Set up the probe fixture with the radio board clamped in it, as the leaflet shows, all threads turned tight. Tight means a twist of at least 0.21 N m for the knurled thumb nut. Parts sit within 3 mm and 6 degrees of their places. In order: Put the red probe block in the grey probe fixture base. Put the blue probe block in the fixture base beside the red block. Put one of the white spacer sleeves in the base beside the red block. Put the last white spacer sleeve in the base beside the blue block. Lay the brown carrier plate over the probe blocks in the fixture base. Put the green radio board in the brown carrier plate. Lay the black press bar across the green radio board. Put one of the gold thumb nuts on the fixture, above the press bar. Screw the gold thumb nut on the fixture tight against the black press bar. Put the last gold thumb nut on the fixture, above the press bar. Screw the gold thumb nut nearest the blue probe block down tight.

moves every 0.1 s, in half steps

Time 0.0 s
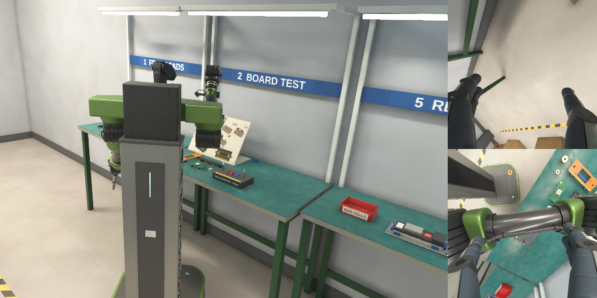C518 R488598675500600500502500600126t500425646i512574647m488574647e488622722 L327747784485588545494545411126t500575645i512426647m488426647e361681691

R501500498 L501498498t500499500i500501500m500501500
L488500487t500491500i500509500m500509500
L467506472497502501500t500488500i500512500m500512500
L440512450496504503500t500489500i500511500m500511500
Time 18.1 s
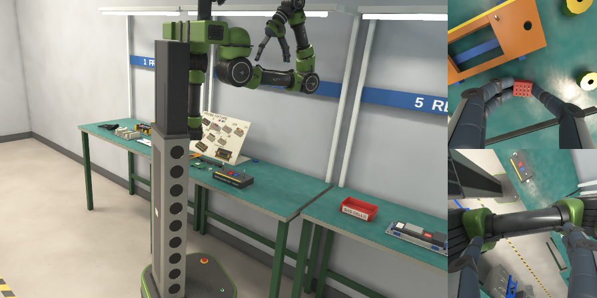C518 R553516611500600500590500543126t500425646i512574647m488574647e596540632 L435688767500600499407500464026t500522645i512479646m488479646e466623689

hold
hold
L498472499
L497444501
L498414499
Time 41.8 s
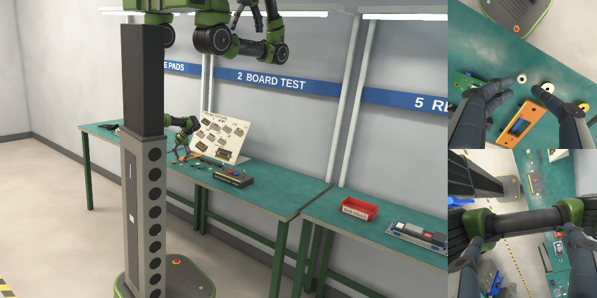C518 R524487621500600500579500562126t500425646i512574647m488574647e561511651 L446677727500600500404500528028t500523645i512478647m488478647e407592663

L496540500
L496544500
L496540498
L498532499
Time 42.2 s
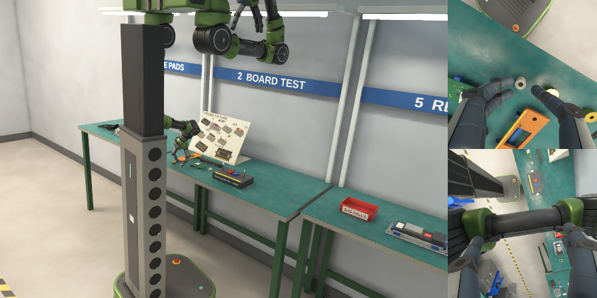C518 R524487621500600500579500562126t500425646i512574647m488574647e561511651 L446684727500600500404500528028t500523645i512478647m488478647e408593664

L498522499
L498514499
hold
hold
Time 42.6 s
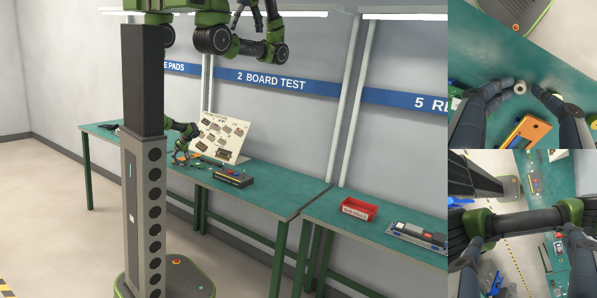C518 R524487621500600500579500562126t500425646i512574647m488574647e561511651 L446687727500600500404500528028t500523645i512478647m488478647e409593665

hold
Lt500496500i500505500m500505500
Lt500489500i500512500m500512500
Lt500493500i500505500m500505500
Lt500496499i500504499m500504499
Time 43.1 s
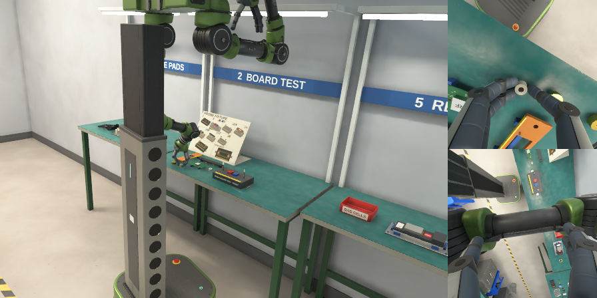C518 R524487621500600500579500562126t500425646i512574647m488574647e561511651 L446687727500600500404500528013t500516645i512485647m488485647e409593665

Lt500493497i500506497m500506497
Lt500491496i500509497m500509497
Lt500492497
Li500507498m500506498
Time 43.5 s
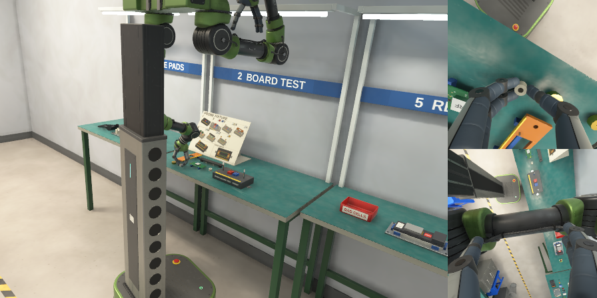C518 R524487621500600500579500562126t500425646i512574647m488574647e561511651 L446687727500600500404500528009t500514644i512487646m488488646e409593665

hold
hold
L501474498
L504450497
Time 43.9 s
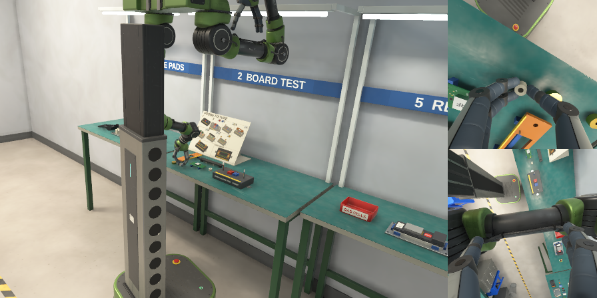C518 R524487621500600500579500562126t500425646i512574647m488574647e561511651 L446685727500600500404500528009t500514644i512487646m488488646e409593665

L515428492500508500500
L532422485500518500500
L561424468500536500500
L589432455498552499500
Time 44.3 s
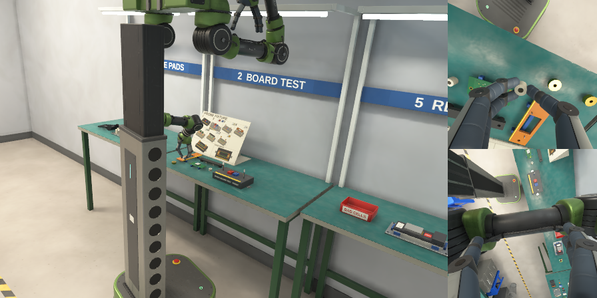C518 R524487621500600500579500562126t500425646i512574647m488574647e561511651 L453673724500600500409500541009t500514644i512487646m488488646e405592664

L613442445498566499500
L626450440496574500500
L632452437496576498500
L636454434496578498500
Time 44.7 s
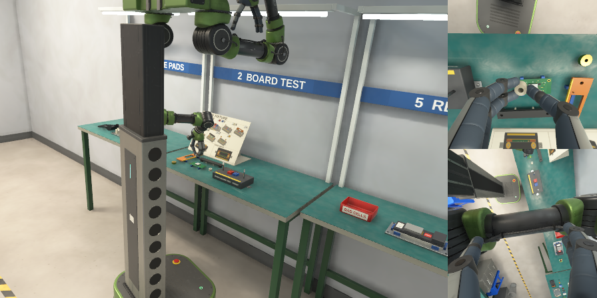C518 R524487621500600500579500562126t500425646i512574647m488574647e561511651 L474664714500600499433501574009t500514644i512487646m488488646e405593671

L637456432497578496500
L637462432496580498500
L633472435496578498500
L624482439497572496500
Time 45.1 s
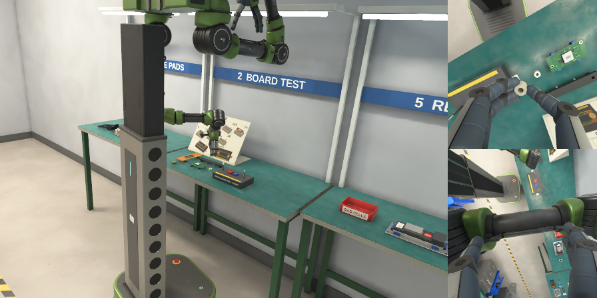C518 R524487621500600500579500562126t500425646i512574647m488574647e561511651 L497658703499600498473502596009t500514644i512487646m488488646e415594677

L606496448497562496500
L586506458497550496500
L556520472499532497500
L530530484499518497500
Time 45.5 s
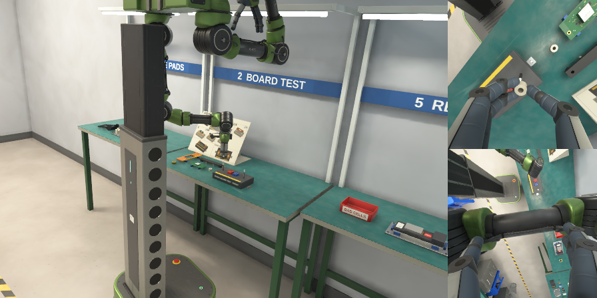C518 R525487621500600500579500562126t500425646i512574647m488574647e561511651 L511660696500600497500503600009t500514644i512487646m488488646e424594678

L510524494
L501514498
hold
hold
L498500499500500500500
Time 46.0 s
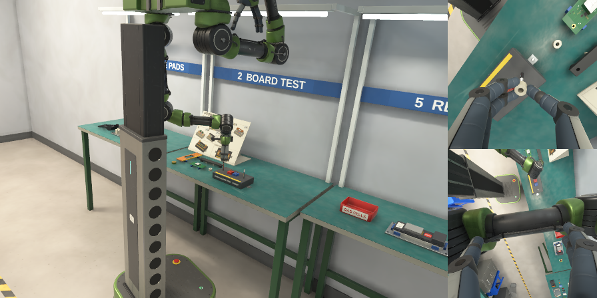C518 R524487621500600500579500562126t500425646i512574647m488574647e561511651 L512663696500600497502503600009t500514644i512487646m488488646e425594678

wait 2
L496498498497500501500
L495498497
L494500499
L496504500
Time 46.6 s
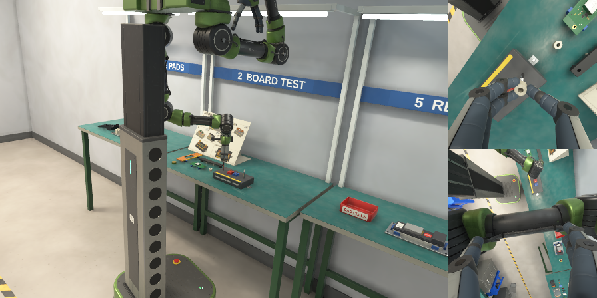C518 R524487621500600500579500562126t500425646i512574647m488574647e561511651 L511663696500600495502505600009t500514644i512487646m488488646e425594678

L498506499
L498510499
L498512499
L498512499
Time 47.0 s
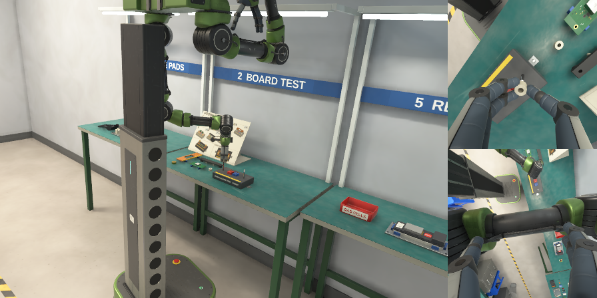C518 R524487621500600500579500562126t500425646i512574647m488574647e561511651 L511664696499600495502505600009t500514644i512487646m488488646e425594678

hold
hold
hold
L498514499
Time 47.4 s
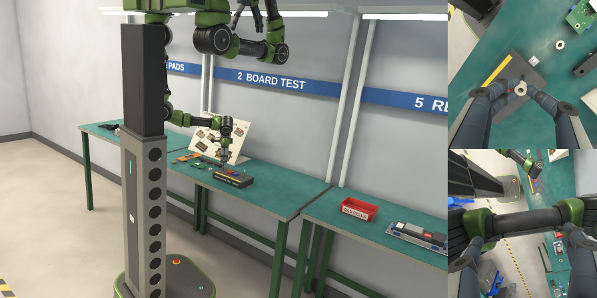C518 R524487621500600500579500562126t500425646i512574647m488574647e561511651 L511665696500600495502505600009t500514644i512487646m488488646e426594678

L498530499
L498542499
L498544499
L498544499
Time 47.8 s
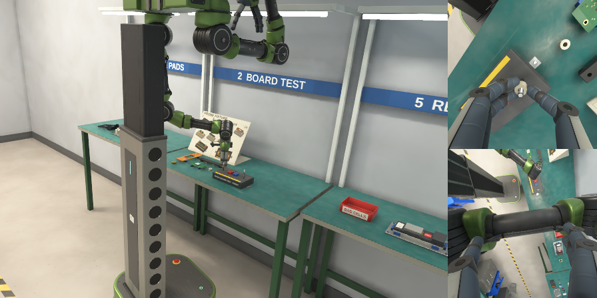C518 R524487621500600500579500562126t500425646i512574647m488574647e561511651 L511672696499600495502505600009t500514644i512487646m488488646e427594678

L498542499
L498534499
L498522499
hold
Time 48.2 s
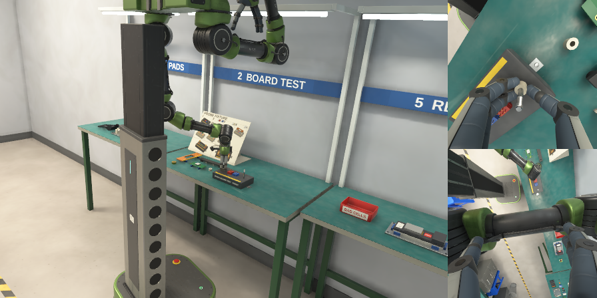C518 R524487621500600500579500562126t500425646i512574647m488574647e561511651 L511678696499600495502505600009t500514644i512487646m488488646e429594678

L498504499
L498502499
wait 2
L498500499t500494498m500506497
hold
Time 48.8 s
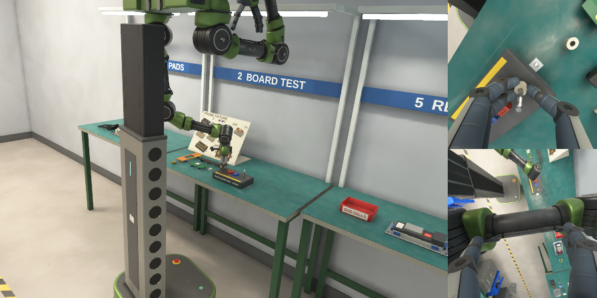C518 R524487621500600500579500562126t500425646i512574647m488574647e561511651 L511678696500600496502504600009t500513644i512487646m488488646e429594678

hold
hold
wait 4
Lt500496499i500505498m500504499
Lt500499500i500502500m500501500
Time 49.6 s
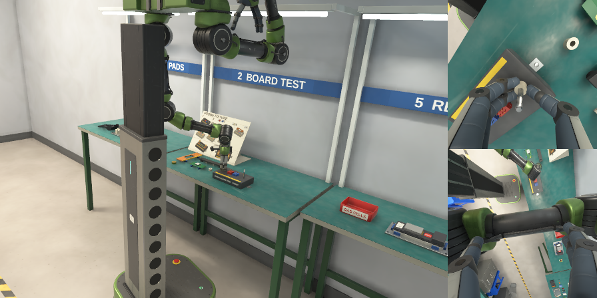C518 R524487621500600500579500562126t500425646i512574647m488574647e561511651 L511678696500600496502504600009t500514644i512487646m488488646e429594678

Lt500501500i500499500m500499500
Lt500502500i500498500m500498500
L498500499t500504500i500496500m500497500
Lt500503500
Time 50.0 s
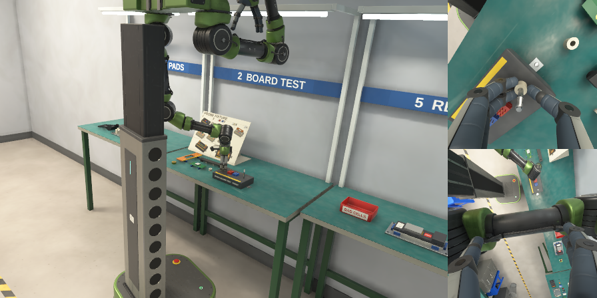C518 R524487621500600500579500562126t500425646i512574647m488574647e561511651 L511678696500600495502505600014t500516644i512484647m488485646e429594678

hold
Lt500503501
L498494499t500506501i500496500m500496500
L497478501t500508501i500496500m500495500
L497454501t500507501i500496500m500495500
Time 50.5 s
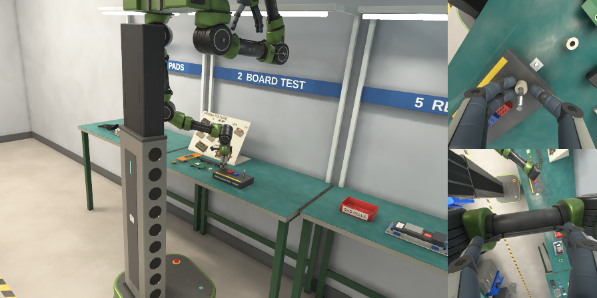C518 R524487621500600500579500562126t500425646i512574647m488574647e561511651 L511677696500600495502505600021t500520644i512481647m488483646e428594678

L497424501t500502501
L490404506
L465408534502500501500
L438432565504500500500
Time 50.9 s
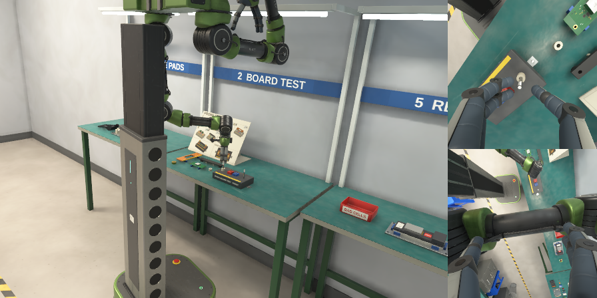C518 R525487621500600500579500562126t500425646i512574647m488574647e561511651 L511665696500600495502505600028t500524645i512478647m488479646e424594678

L418482588506500501500
L414528591507500499500
L427566575
L446582554
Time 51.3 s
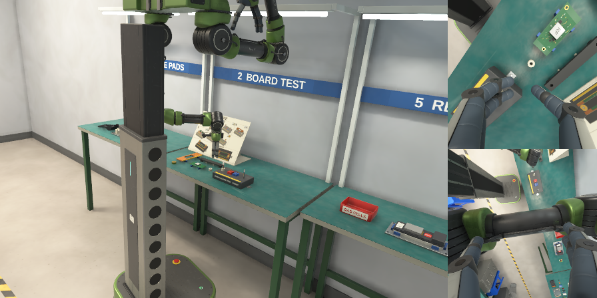C518 R524487621500600500579500562126t500425646i512574647m488574647e561511651 L497664712500600498502502600028t500523646i512478647m488479646e413594676

L468582533
L482568518
L492542507
L495518502503500499500
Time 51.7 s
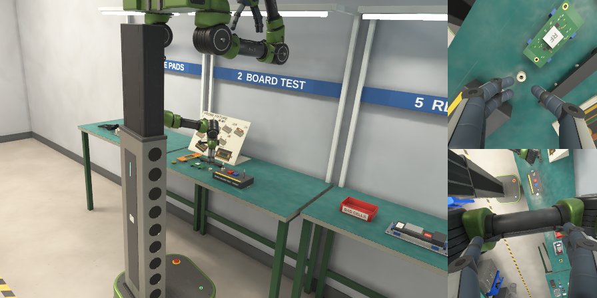C518 R525487621500600500579500562126t500425646i512574647m488574647e561511651 L493676716500600499502501600028t500523646i512478647m488479646e413594676

hold
L496500498
hold
hold
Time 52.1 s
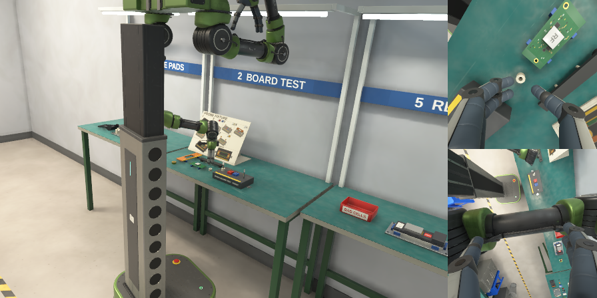C518 R524487621500600500579500562126t500425646i512574647m488574647e561511651 L492677717500600500502500600028t500523646i512478647m488479646e413594675

L500508500
L498520499
L498534499
L498542499
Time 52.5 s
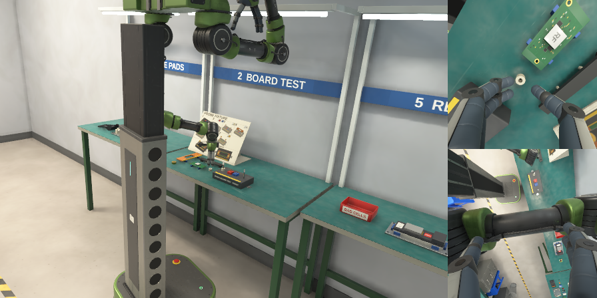C518 R524487621500600500579500562126t500425646i512574647m488574647e561511651 L492679717500600500502500600028t500523646i512478647m488479646e414594676

L499542497
L499536497
L498526499
L498516499
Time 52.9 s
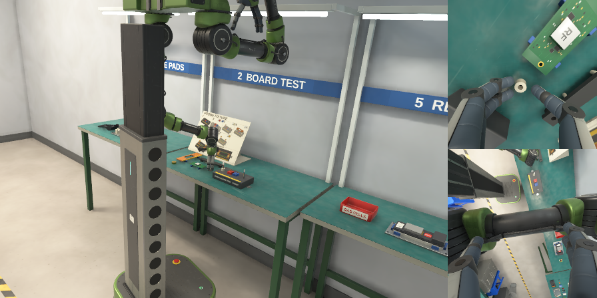C518 R524487621500600500579500562126t500425646i512574647m488574647e561511651 L492686716500600500502500600028t500523646i512478647m488479646e416594677

L498508499
hold
hold
Lt500499500i500501500
Lt500491500i500509500m500508501
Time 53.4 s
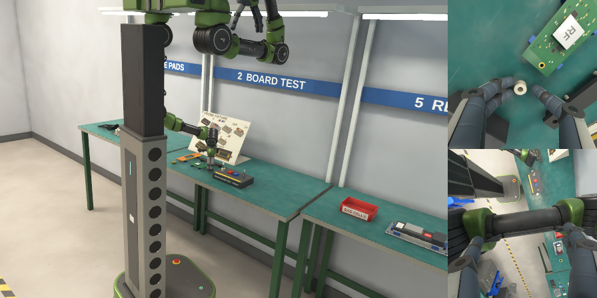C518 R524487621500600500579500562126t500425646i512574647m488574647e561511651 L492687716500600500502500600027t500523646i512478647m488479646e417594677

Lt500488500i500512500m500511501
Lt500496500i500502500m500502500
Lt500495498i500505498m500504498
Lt500492496i500507497m500506497
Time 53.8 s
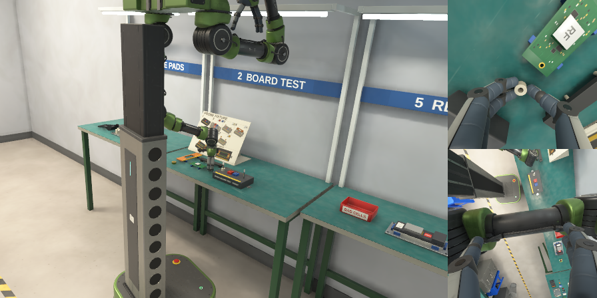C518 R524487621500600500579500562126t500425646i512574647m488574647e561511651 L492687716500600500502500600012t500514645i512486646m488485646e417594677

Lt500490496i500509497m500508497
Lm500507498
hold
hold
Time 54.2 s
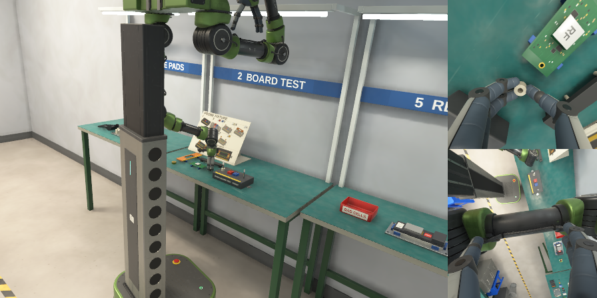C518 R524487621500600500579500562126t500425646i512574647m488574647e561511651 L492687716500600500502500600009t500513644i512487646m488487646e417594677

L498474499
L499446497
L505412494
L512390486
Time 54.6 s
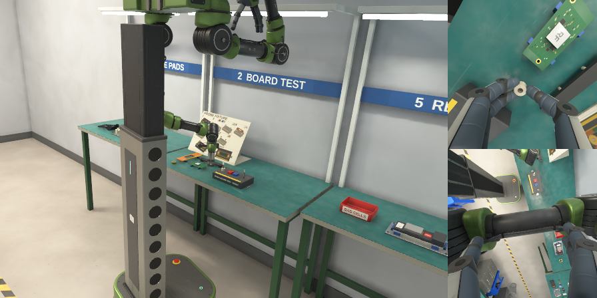C518 R524487621500600500579500562126t500425646i512574647m488574647e561511651 L493678716500600500502500600009t500513644i512487646m488487646e414594676

L524384474
L537392462
L556414445497500501500
L575438430
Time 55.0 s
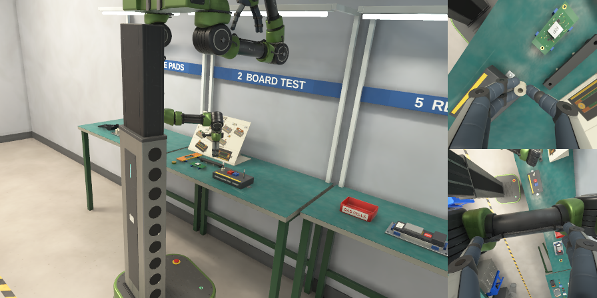C518 R524487621500600500579500562126t500425646i512574647m488574647e561511651 L500661709501600500502500600009t500513644i512487646m488487646e414594676

L591464412
L604484400497500501500
L612494393
L613498391496500500500
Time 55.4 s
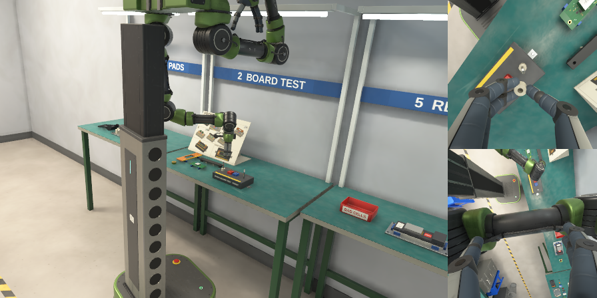C518 R525487621500600500579500562126t500425646i512574647m488574647e561511651 L515658695500600499502501600009t500513644i512487646m488487646e429594678

L612498393
L605498398496500500500
L590502413
L571508430
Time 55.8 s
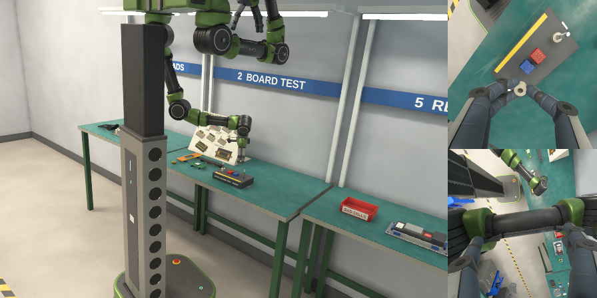C518 R525487621500600500579500562126t500425646i512574647m488574647e561511651 L535658677499600497502503600009t500513644i512487646m488487646e449590674

L546520454
L524528474
L508524488
hold
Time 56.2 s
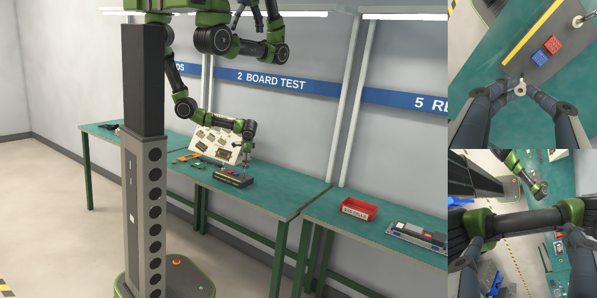C518 R525487621500600500579500562126t500425646i512574647m488574647e561511651 L540662672499600497502503600009t500513644i512487646m488487646e457587671

hold
hold
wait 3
L496500503
hold
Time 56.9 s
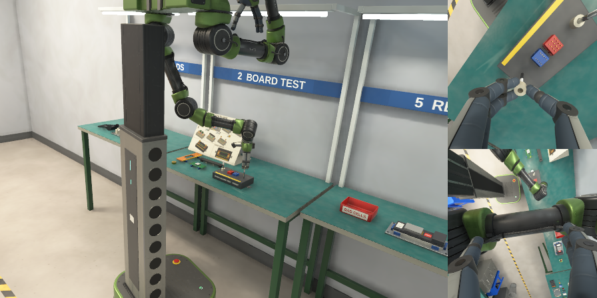C518 R525487621500600500579500562126t500425646i512574647m488574647e561511651 L540663672500600497502503600009t500513644i512487646m488487646e457587671

hold
L497498501
Lt500493498
hold
hold
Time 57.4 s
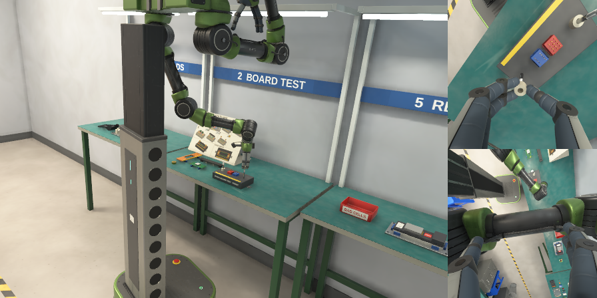C518 R525487621500600500579500562126t500425646i512574647m488574647e561511651 L540663672500600497502503600009t500513645i512487646m488487646e457587671

L496500500497500501500
L494502499
L494504499
L496506500499500502500
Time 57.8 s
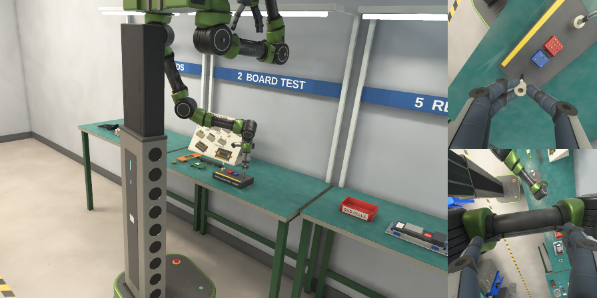C518 R525487621500600500579500562126t500425646i512574647m488574647e561511651 L540663672499600496502504600009t500513645i512487646m488487646e457587671

L497510501
L498512499
hold
L498504499
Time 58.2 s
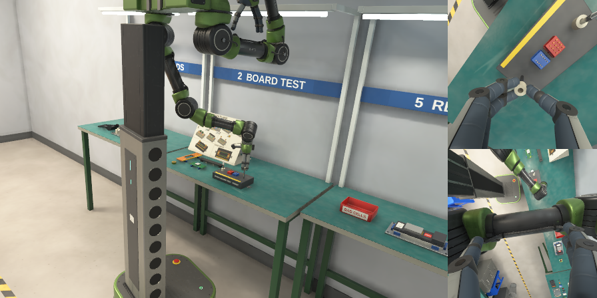C518 R525487621500600500579500562126t500425646i512574647m488574647e561511651 L540665672498600495502505600009t500513645i512487646m488487646e458587671

hold
hold
hold
L497514501
L497528501
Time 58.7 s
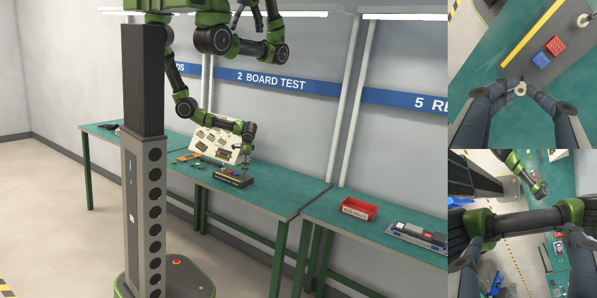C518 R525487621500600500579500562126t500425646i512574647m488574647e561511651 L540666672498600495502505600009t500513645i512487646m488487646e458587671

L497540501
L498544499
L496546500
L498542499
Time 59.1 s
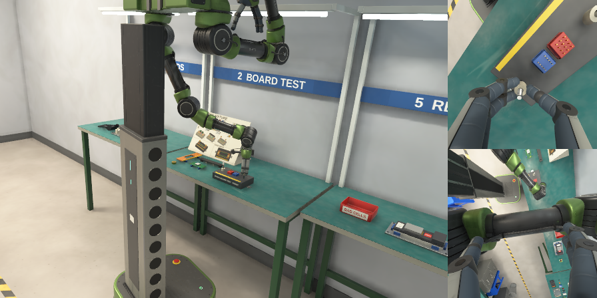C518 R525487621500600500579500562126t500425646i512574647m488574647e561511651 L540673672498600496502505600009t500513645i512487646m488487646e461585671

L498532499
L497522501
hold
hold
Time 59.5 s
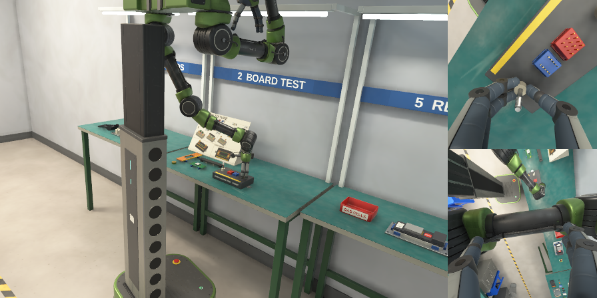C518 R525487621500600500579500562126t500425646i512574647m488574647e561511651 L540678672498600496502504600009t500513645i512487646m488487646e463584670

hold
hold
L497498501
hold
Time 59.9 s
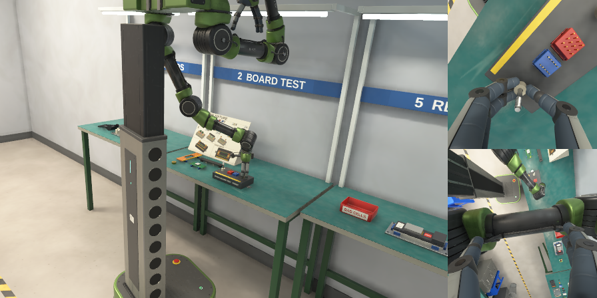C518 R525487621500600500579500562126t500425646i512574647m488574647e561511651 L540678672498600496502504600009t500513645i512487646m488487646e463584670

hold
L498500499
Lt500494498i500506498
Lt500498499i500503499m500503499
Lt500501500i500499500m500499500
Lt500502500i500498500m500498500
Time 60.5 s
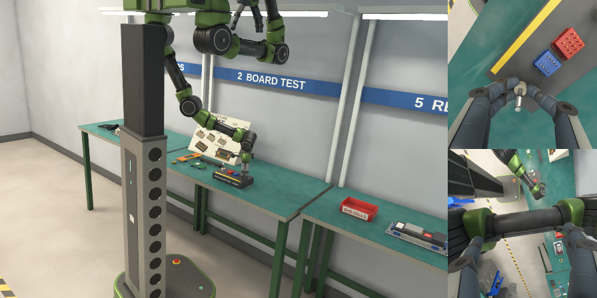C518 R524487621500600500579500562126t500425646i512574647m488574647e561511651 L540678672498600496502504600010t500513645i512486646m488486646e463584670

Lt500503500i500497500m500497500
Lt500504500i500496500m500496500
Lt500504500
Lt500504501m500498500
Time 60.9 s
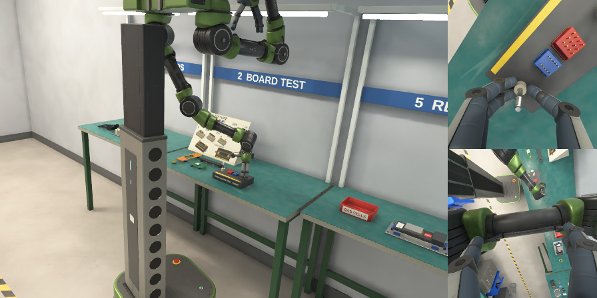C518 R525487621500600500579500562126t500425646i512574647m488574647e561511651 L540678672498600496502504600016t500516644i512482646m488482646e463584670

L497498501t500505501i500498500m500498500
L497482501t500516501i500490500m500490500
L496462500t500527500i500482500m500482500
L496428500t500526500i500478500m500478500
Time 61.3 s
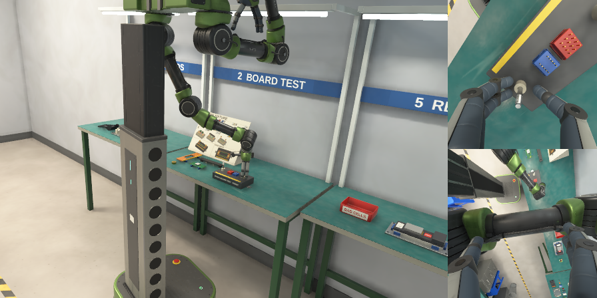C518 R525487621500600500579500562126t500425646i512574647m488574647e561511651 L540675672498600496502505600040t500531645i512474647m488474646e462585671

L491400504t500514500
L466402532500492500500t500504500
L435422568502482501500
L406456598502472501500
